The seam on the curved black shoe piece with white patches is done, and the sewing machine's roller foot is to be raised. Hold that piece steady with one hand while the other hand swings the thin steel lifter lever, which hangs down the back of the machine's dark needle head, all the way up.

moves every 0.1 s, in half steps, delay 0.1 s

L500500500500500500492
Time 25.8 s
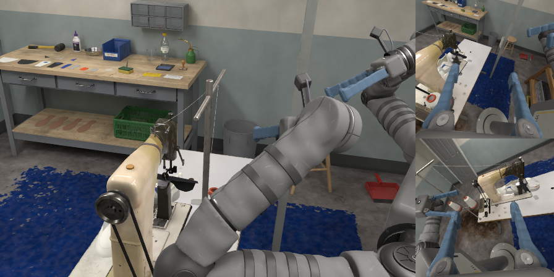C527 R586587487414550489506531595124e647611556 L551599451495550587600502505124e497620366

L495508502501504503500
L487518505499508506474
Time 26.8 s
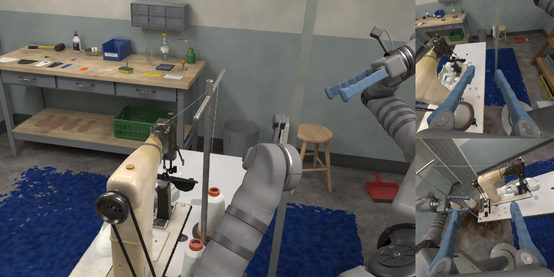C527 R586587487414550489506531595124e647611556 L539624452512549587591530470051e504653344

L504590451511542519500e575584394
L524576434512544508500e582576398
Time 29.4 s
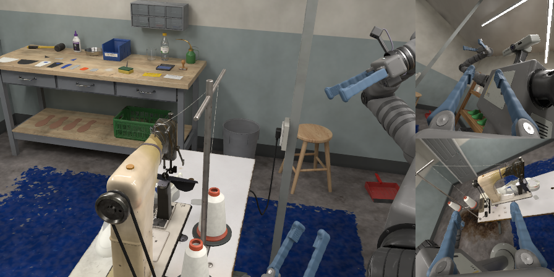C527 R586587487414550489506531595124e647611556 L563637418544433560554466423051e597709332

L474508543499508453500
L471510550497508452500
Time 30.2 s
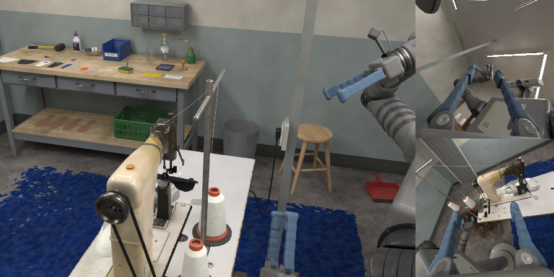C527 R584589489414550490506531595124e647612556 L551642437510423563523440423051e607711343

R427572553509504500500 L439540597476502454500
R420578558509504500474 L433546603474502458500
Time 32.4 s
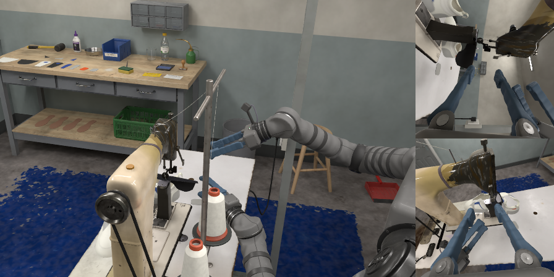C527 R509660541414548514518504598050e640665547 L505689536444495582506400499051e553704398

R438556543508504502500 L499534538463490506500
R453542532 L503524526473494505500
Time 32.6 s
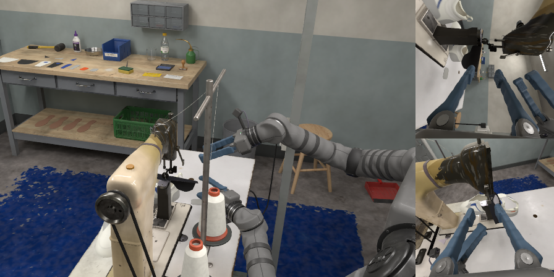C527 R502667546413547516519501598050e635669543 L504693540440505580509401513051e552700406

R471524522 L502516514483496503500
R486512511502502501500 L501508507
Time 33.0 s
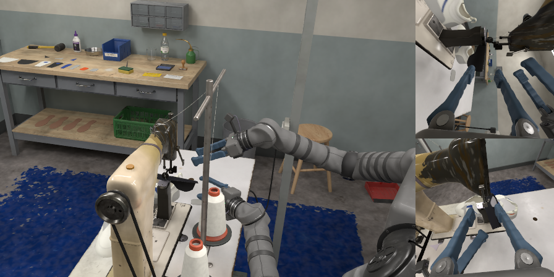C527 R498670549414547518520500598050e633670542 L504695542438510578510403521051e552698409

hold
hold
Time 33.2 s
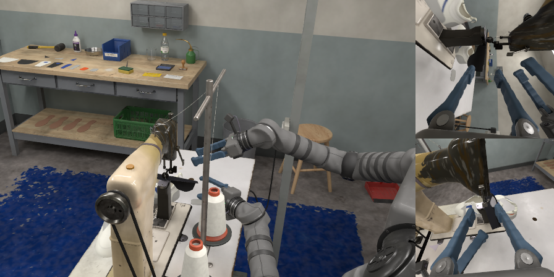C527 R498670549414547518520500598050e633670542 L504695542438511578510403521051e552698409

hold
R490506502500500500496 L491502509500500500494
R478514505500500500491 L484506519500500500483
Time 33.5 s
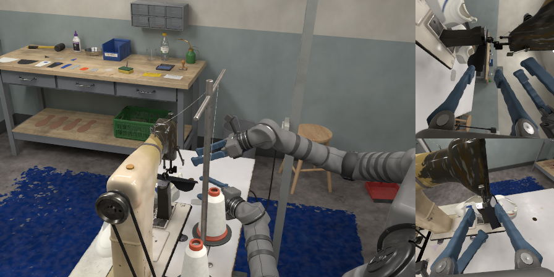C527 R498670549414547518520500598050e632670542 L504695542439511578510403521051e552698409

R462524508 L472510533
R453530510500500500486 L466512541500502500475
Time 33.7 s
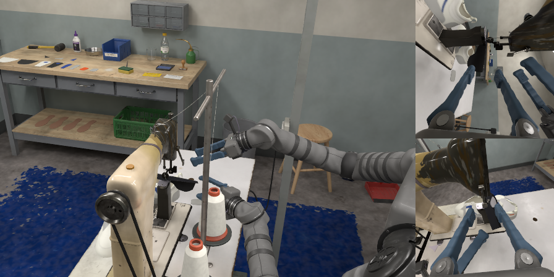C527 R496672549414547518520500598050e630670541 L503696544438511578510403521048e552696411

R448532510 L463512547
R450530511500500500497 L464510545500502500496
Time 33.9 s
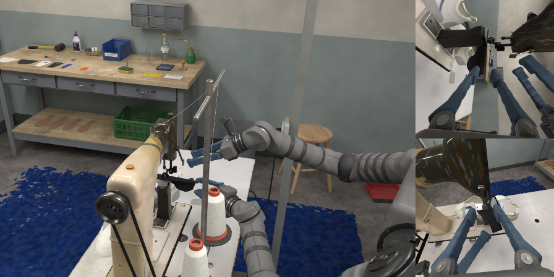C527 R493673550414547518520500598036e628671540 L501697547439511578510403521025e551695413

R458524508 L471506537
R471516508 L480504526
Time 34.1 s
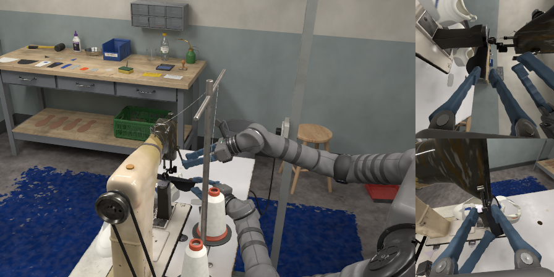C527 R489676551414547518520500598033e625671538 L497698551439511579510403521021e550692417

R483510503 L488502514
hold
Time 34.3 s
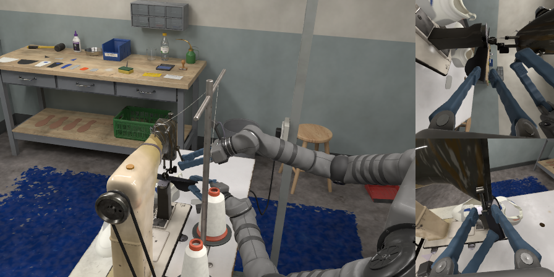C527 R486678552414547518520500598033e622671537 L495698553439510579510403521021e550689420

hold
R500500500500500500466 L500500500500500500479
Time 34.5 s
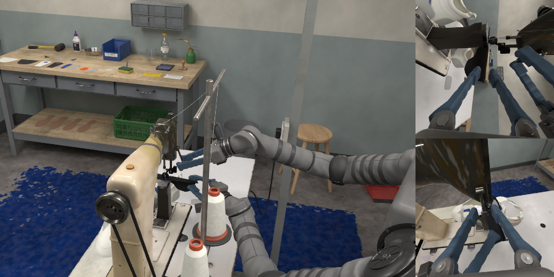C527 R485678552414547518520500598033e621671537 L495698554439511579510403521021e550689421

L500500500
hold
hold
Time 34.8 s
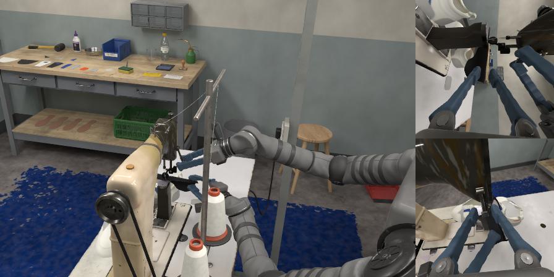C527 R485678552414547518520500598033e621671537 L495698554439511579510403521021e550689421

hold
hold
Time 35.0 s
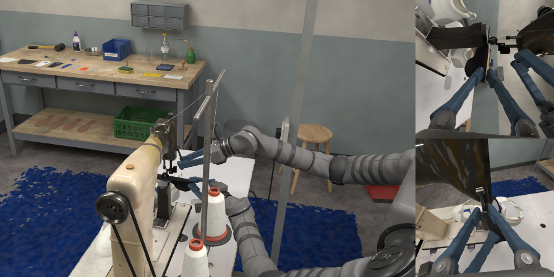C527 R485678552414547518520500598015e621671537 L495698554439511579510403521002e550689421

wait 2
R504498500500500496500
R510496498498500490500
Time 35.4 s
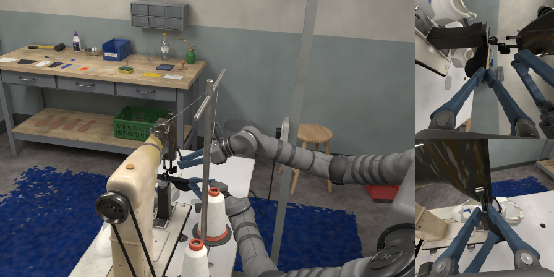C527 R485678552414547518520500598015e621671537 L495698554439511579510403521001e550689421

R520490496495500482500
R528486494495500475500
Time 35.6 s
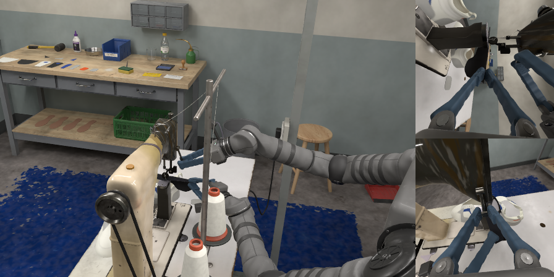C527 R485678552415549518520500598015e621670537 L495698554439511579510403521001e550689421

R533478492493500470500e491432531 L500498500
R535472493494500468500e488416534
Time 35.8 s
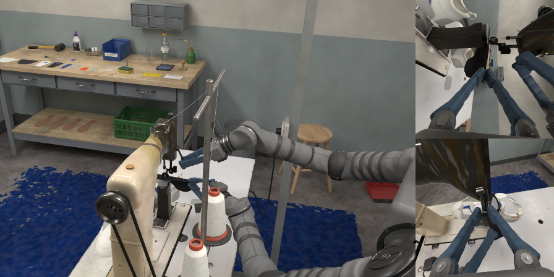C527 R487678551418555517520500598015e620666539 L495698554439511579510403521001e550689421

R535466493493500465500e482406531
R532460494493500465500e476400526
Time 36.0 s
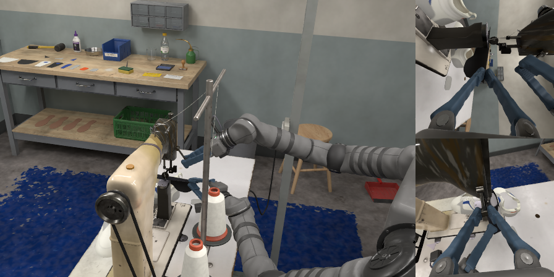C527 R490676551426565515520500598015e618656543 L495698554439511579510403521001e550689421

R528450494493500465500e468396515
R522446495493500465500e462398505
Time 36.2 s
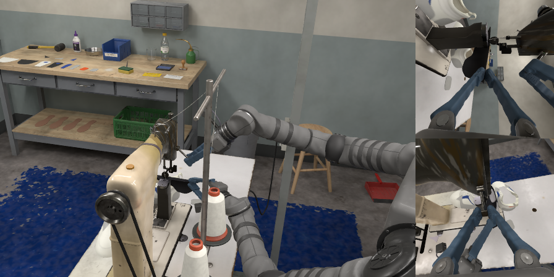C527 R493674550434573514520500598015e615648544 L495698554439511579510403521001e550689421

R514446498492500467500e453406492
R507448499494500468500e446412482
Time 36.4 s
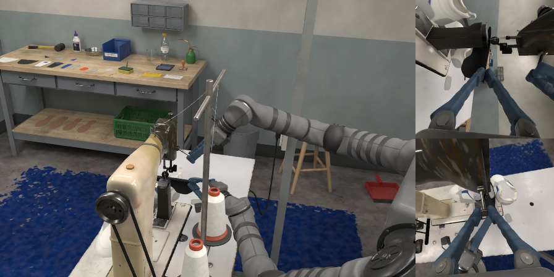C527 R495670550442581512520500598015e611639544 L495698554439511579510403521001e550689421

R502450501495500471500e444420474
R497450501496500476500e446426469
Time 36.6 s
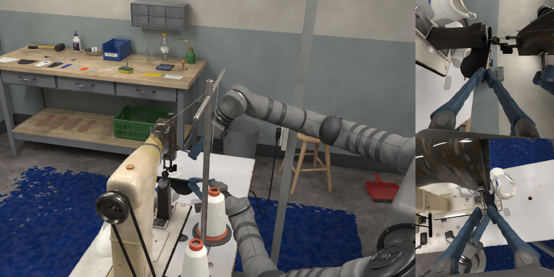C527 R496667550452587509520501598015e606632542 L495698554439511579510403521001e550689421

R493454501498500486500e460444473
R490462502501500494500e475462483
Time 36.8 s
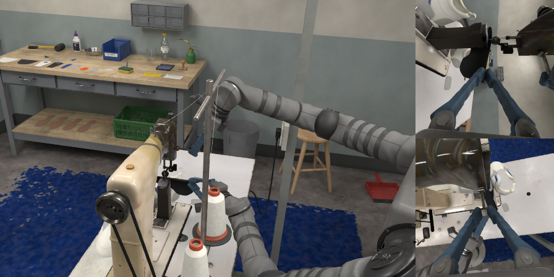C527 R496665550458590508520501598015e604629540 L495698554439511579510403521001e550689421

R490470502e487478489
R490474502e494486495 L500500500
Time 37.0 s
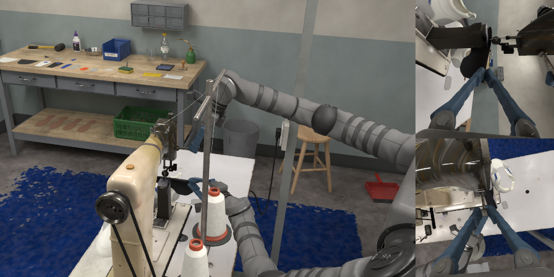C527 R496662550461592508520500598015e601625538 L495698554439511579510403521001e550689421

Re496488496
hold
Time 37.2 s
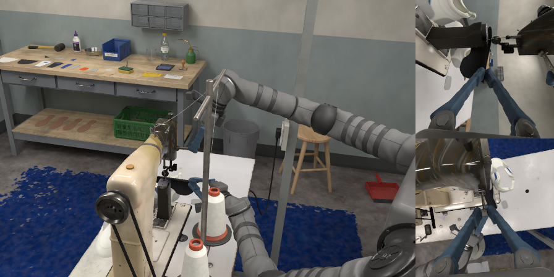C527 R496662550462592508520500598015e601625538 L495698554439511579510403521001e550689421

R490474502502500505500
hold
hold
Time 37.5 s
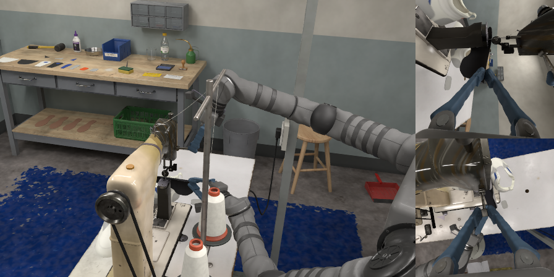C527 R496662550462592508520500598015e601625538 L495698554439511579510403521001e550689421

hold
R492486503502500505525
R492490503
L498500499
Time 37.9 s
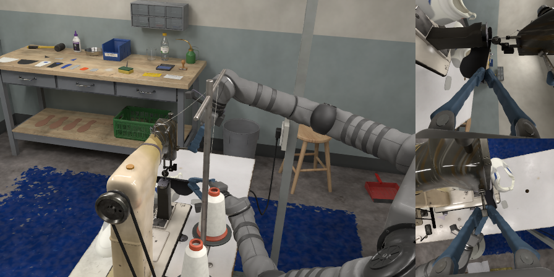C527 R496662550462592508520500598015e600625538 L495698554439511579510403521001e550689421

R495488502 L494498499497498501500
R499478502 L490496497493498501500
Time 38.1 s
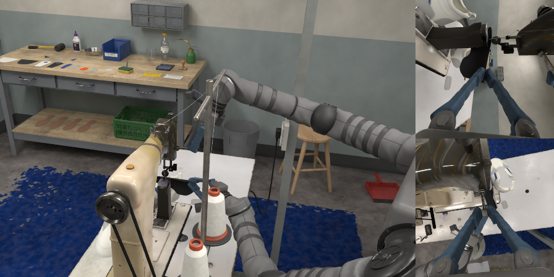C527 R496662550462592508520500598015e601625538 L495698554439511579510403521001e550688421

R513474497 L487494496487500500500
R527454495501500503500 L487494496479500501500
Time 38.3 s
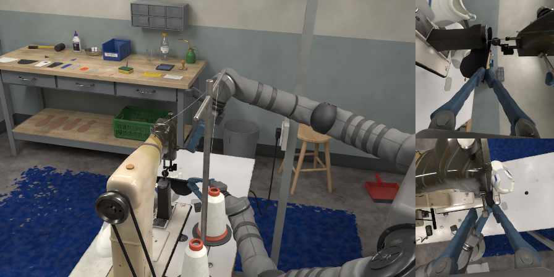C527 R495660550460591508520500598040e601624538 L494698554439511578510403522001e549688421

R538436490502500505500 L483496494470500501500
R550434489504500511500 L486494497465500503500
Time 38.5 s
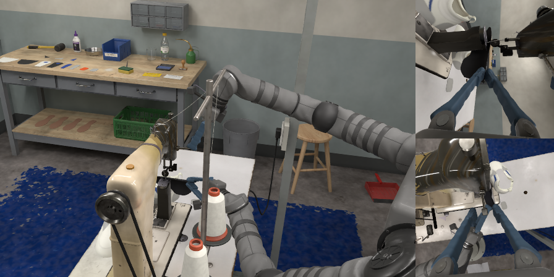C527 R497655549460591509520500598040e604622540 L492697553439517577510405529001e546686421

R555440489502500514500 L488496496461500503500
R547458490502500514500 L490496497458500504500
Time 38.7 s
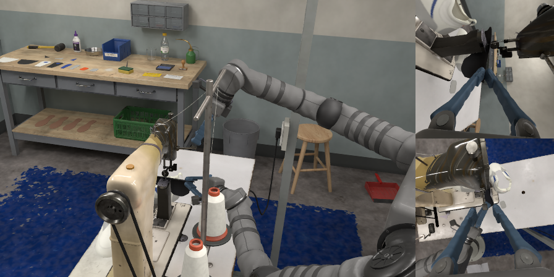C527 R502649548456589510521499598040e610621544 L491697553438524575511408538001e544683422

R535472493501498512500 L492498498461500503500
R520486496 L496498500468500502500
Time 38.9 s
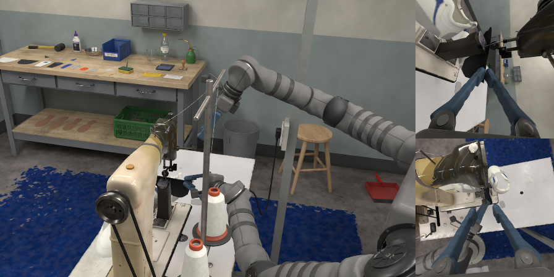C527 R505646548453588510521500598040e613622546 L490697553438530573512412546001e543682423

L498500499475500501500
hold
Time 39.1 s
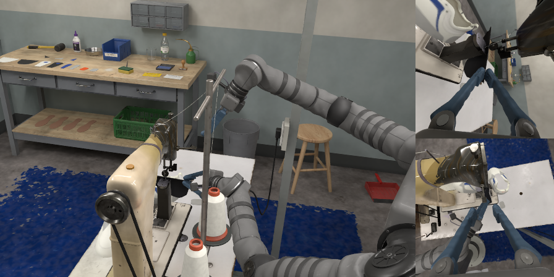C527 R507645547451586510520500598040e616622548 L490697553438538569513419557001e543678426

hold
hold
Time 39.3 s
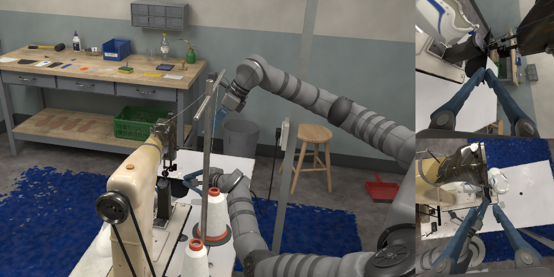C527 R508645547451586510520500598040e616622548 L490696553438541567513421560001e542677427

hold
hold
L500500500500500500529
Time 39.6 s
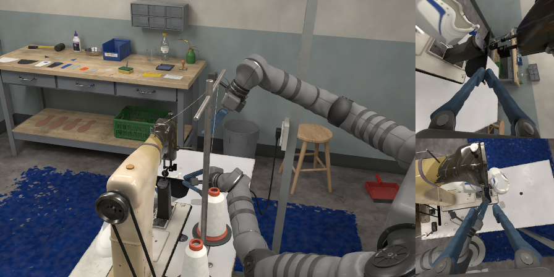C527 R508645547451586510520500598040e616622548 L490696553438541567513421560001e543677427

hold
hold
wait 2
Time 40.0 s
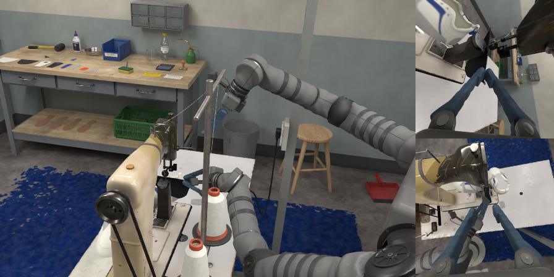C527 R508645547451586510520500598040e616622548 L490696553438541567513421560004e542677427

hold
hold
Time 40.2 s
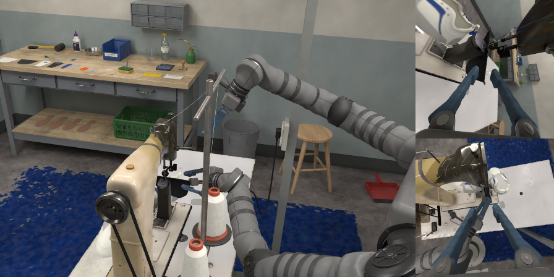C527 R508645547451586510520500598040e616622548 L490696553438541567513421560030e542677427

L504496496
L510492489500500500506
L520486477
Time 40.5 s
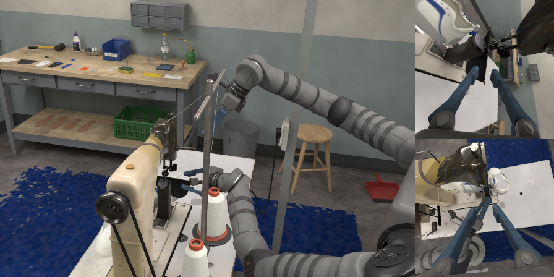C527 R508645547451586510520500598040e616622548 L490696552438541567513421560030e542678426

L528480467500500500510
L536474460
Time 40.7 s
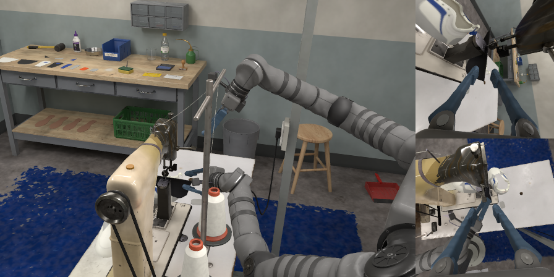C527 R508645547451586510520500598040e616622548 L492695550438541567513421560031e543680424

L539474457
L538474459
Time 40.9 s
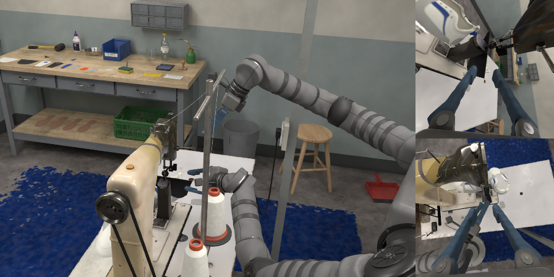C527 R508645547451586510520500598040e616622548 L494693548438541567513421560040e543682423

L534478463
L527482473
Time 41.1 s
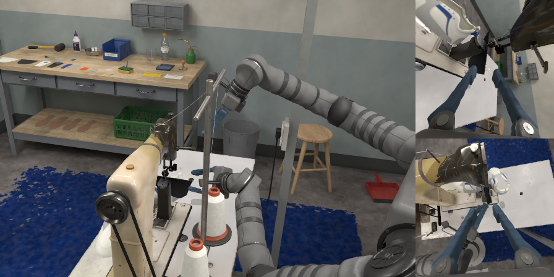C527 R508645547451586510520500598040e616622548 L498691544438541567513421560040e544685420

L518488482
hold
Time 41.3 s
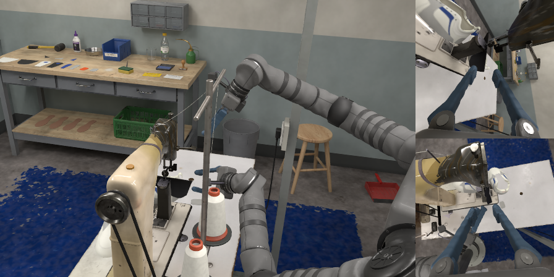C527 R508645547451586510520500598040e616622548 L501689541438541567513421560040e545688418

hold
hold
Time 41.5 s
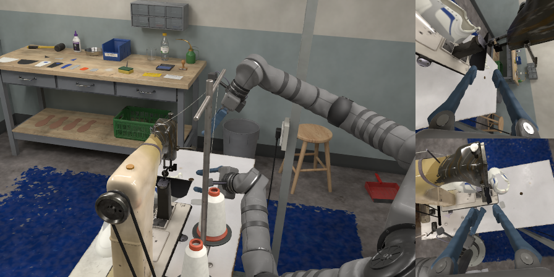C527 R508645547451586510520500598040e616622548 L501689540438541567513421560040e545688418

hold
hold
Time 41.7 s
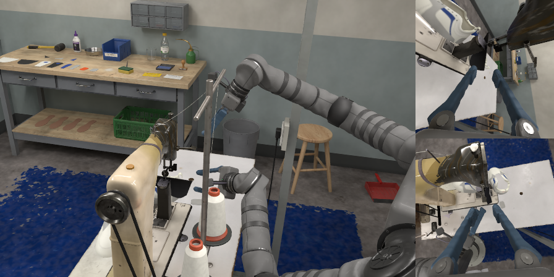C527 R508645547451586510520500598040e616622548 L501689540438541567513421560040e545688418

hold
hold
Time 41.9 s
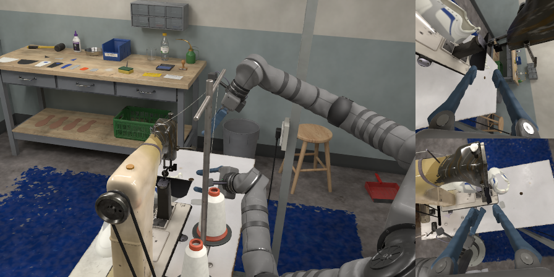C527 R508645547451586510520500598040e616622548 L501689540438541567513421560040e545688418

hold
hold
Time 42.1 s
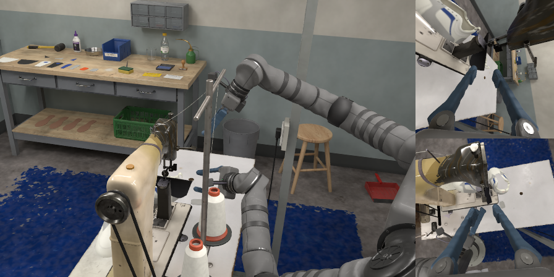C527 R508645547451586510520500598040e616622548 L501689540438541567513421561040e545688418

hold
hold
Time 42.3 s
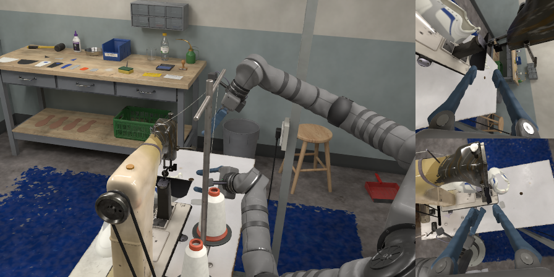C527 R508645547451586510520500598040e616622548 L501689540438541567513421561040e545688418

done
